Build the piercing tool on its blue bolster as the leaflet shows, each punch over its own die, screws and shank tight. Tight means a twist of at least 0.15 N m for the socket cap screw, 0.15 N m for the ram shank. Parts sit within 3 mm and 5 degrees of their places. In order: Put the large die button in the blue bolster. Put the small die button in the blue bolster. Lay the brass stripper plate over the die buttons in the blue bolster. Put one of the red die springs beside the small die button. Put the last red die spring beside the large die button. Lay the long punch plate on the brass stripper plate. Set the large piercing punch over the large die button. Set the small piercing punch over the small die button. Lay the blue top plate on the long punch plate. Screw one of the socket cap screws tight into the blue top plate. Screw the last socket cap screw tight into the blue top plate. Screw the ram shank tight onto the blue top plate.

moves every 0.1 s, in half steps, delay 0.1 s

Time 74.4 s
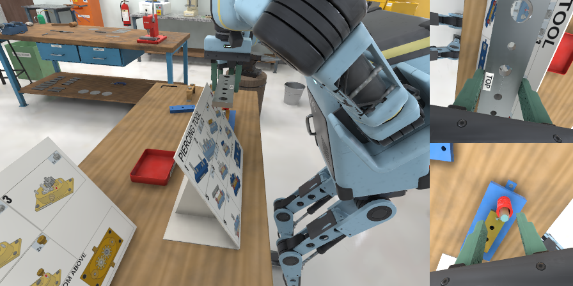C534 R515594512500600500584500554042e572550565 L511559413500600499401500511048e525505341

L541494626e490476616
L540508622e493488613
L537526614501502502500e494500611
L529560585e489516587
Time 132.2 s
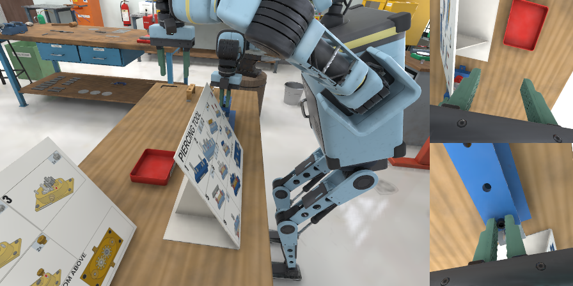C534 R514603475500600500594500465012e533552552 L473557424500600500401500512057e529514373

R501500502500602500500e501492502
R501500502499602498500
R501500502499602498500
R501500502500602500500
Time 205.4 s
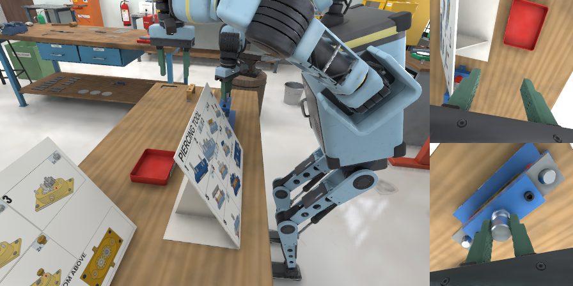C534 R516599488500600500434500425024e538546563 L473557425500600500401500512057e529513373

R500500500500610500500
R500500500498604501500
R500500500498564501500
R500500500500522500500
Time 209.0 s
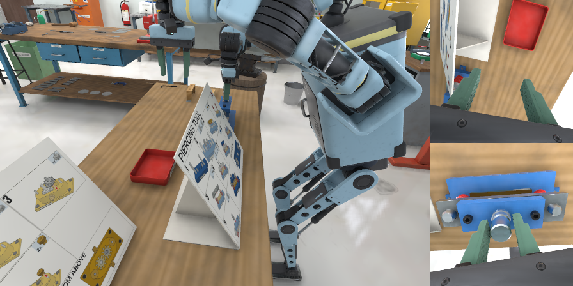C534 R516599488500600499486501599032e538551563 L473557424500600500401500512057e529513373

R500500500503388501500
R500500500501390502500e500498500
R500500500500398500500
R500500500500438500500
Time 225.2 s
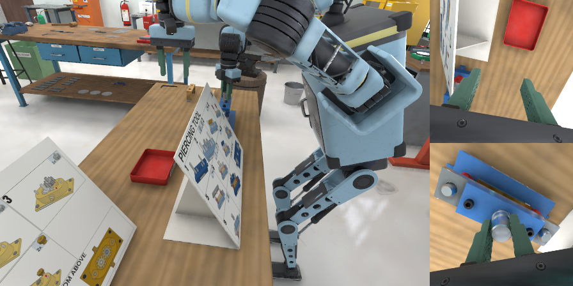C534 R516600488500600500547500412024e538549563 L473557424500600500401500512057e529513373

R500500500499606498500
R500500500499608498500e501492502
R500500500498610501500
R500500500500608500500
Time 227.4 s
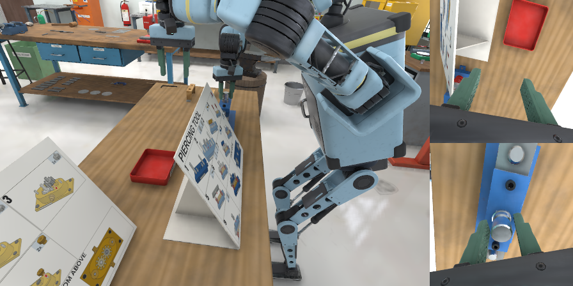C534 R516600488500600500409500460034e538547563 L473557424500600500401500512057e529514373

R500500500501390502500
R500500500500390500500
R500500500500392500500e500500500
R500502500500398500500
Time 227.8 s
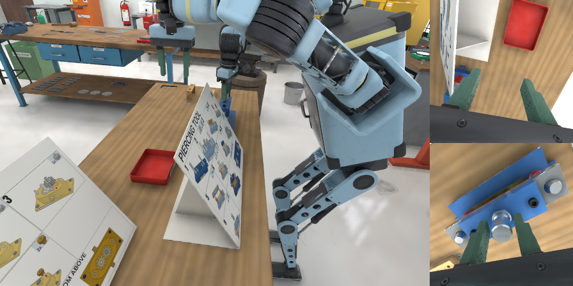C534 R516600488500600500468500405034e538548563 L473557424500600500401500512057e529513373

R500500500500436500500
hold
hold
R500500500500500500466
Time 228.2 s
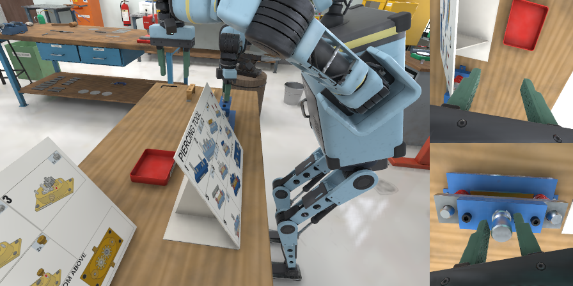C534 R516600488500600500517500401034e538548563 L473557424500600500401500512057e529513373

hold
hold
hold
R500500500500508500500
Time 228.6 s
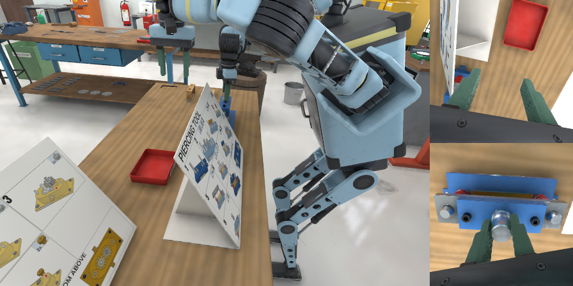C534 R516600487500600500517500401024e538548563 L473556424500600500401500512057e529513373

R500500500500546500500
R500500500500588500500
R500500500500608500500
R500500500497612499500e503490501
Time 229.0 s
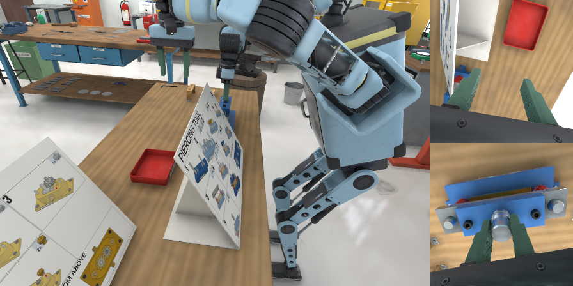C534 R516600488500600500484500401024e538548563 L473556424500600500401500512057e529513373

R500500500497612499500
R500500500500612500500
R501500502500612500500
R501500502500604500500
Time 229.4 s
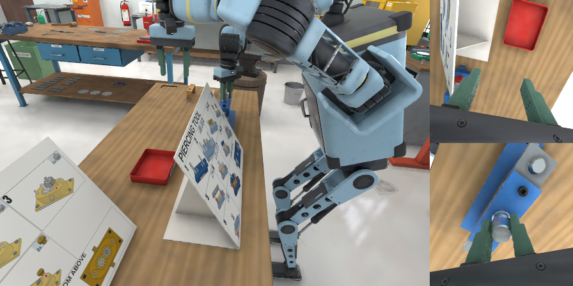C534 R516600487500600500411500454024e538546563 L473557424500600500401500512057e529513373

R501500502498566501500
R500500500500524500500
R500500500500506500500
hold
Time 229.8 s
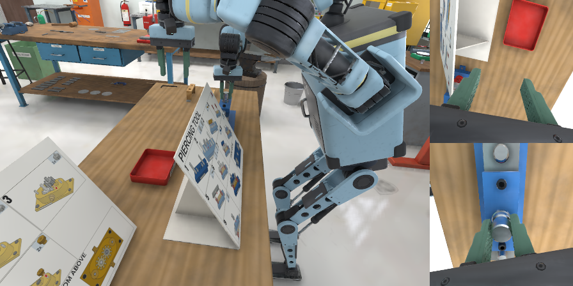C534 R516600488500600500400500491024e538546563 L473557424500600500401500512057e529513373

R500500500500502500510
hold
hold
hold
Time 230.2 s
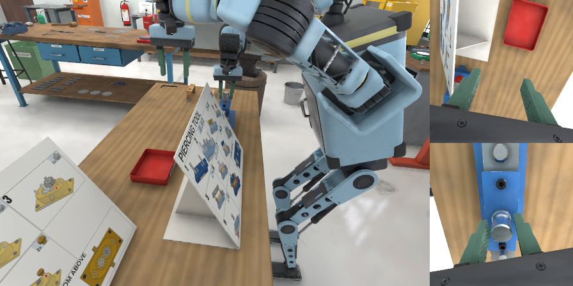C534 R516600488500600500400500492034e538546563 L473556424500600500401500512057e529513373

hold
hold
R500476500
R501452504
R503436522
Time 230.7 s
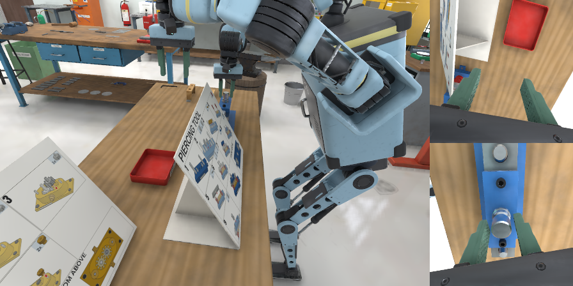C534 R516597488500600500400500492034e538545563 L473557424500600500401500512057e529513373

R505438549500498500500
R506464580e541482567
R508498606500498500500e555504584
R510516614500496500500e565518589
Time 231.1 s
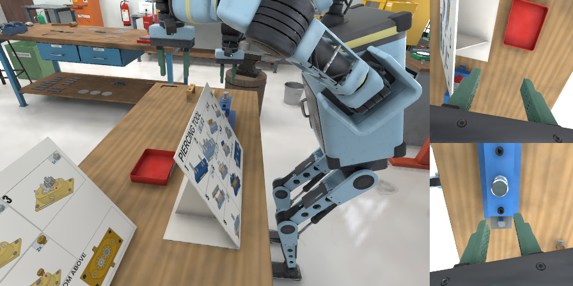C534 R517587504500600500400500491034e547540577 L473557424500600500401500512057e529513373

R510518614e571516583
R510518614501498497500
R509516612501496497500
R509516612
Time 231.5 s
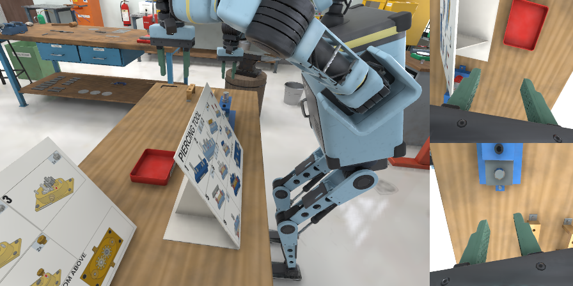C534 R519591526500600500401500489034e559543590 L473556424500600500401500512057e529513373

R510516608501498502500
R508514587501498502500
R506510561502498499500
R501504529
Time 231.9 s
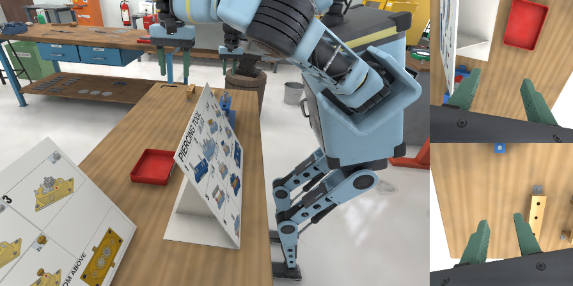C534 R521594547500600499401500487034e576548601 L473556425500600500401500512057e529513373

R499500509
hold
R500500500
hold
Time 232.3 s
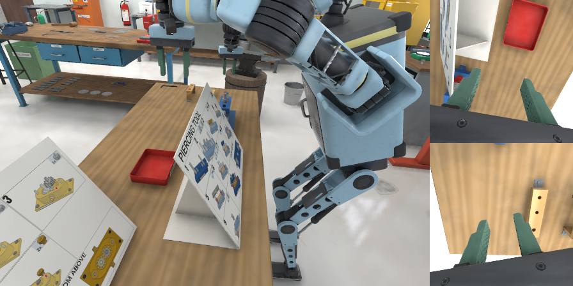C534 R521594550500600500401500487034e578548602 L473557424500600500401500512057e529513373

hold
hold
hold
hold
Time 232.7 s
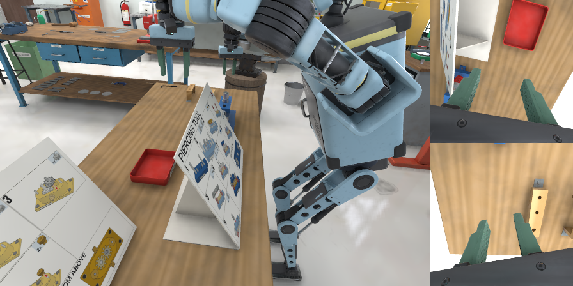C534 R521594550500600500401500487034e578548602 L473557424500600500401500512057e529513373

hold
hold
hold
hold
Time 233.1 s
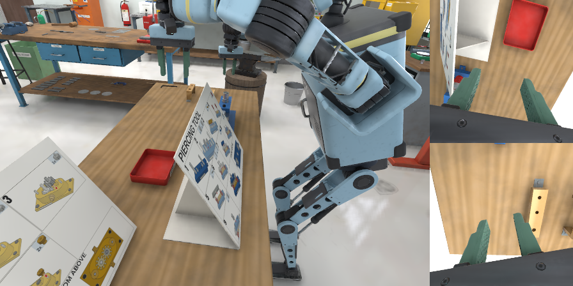C534 R521594550500600500401500487034e578548602 L473557424500600500401500512057e529513373

done
